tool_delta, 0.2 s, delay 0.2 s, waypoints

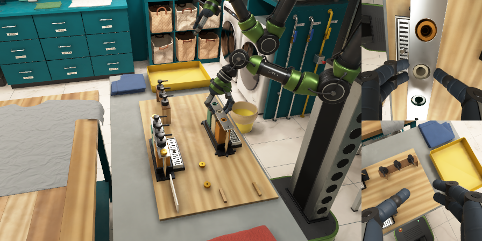R 67 429 1291, -47 87 15, 15 -9 98, 36, tips 0 -27 146, 12 25 146, -12 25 146. L 153 677 1005, 2 100 0, -98 2 -22, 36, tips 0 26 144, 12 -26 146, -12 -26 146. Base. Camera 835, -1 59 81, 100 1 0

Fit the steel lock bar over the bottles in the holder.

R499500500500500500501t500499500i500500500m500500500 L500500504499499500486t500479493i500519494m500519494 B500500500
